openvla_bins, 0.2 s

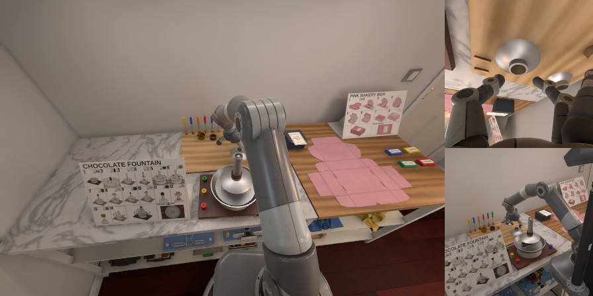R 101 -18 992, 36 47 80, -47 -65 59, 58, tips 0 -41 176, 30 125 157, 0 39 178, -30 125 157. Base. Camera 782, 0 -70 -71

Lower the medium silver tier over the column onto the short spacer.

129 134 134 127 127 129 97 128 128 128 128 128 128 128 128 128 128 128 128 128 128 128
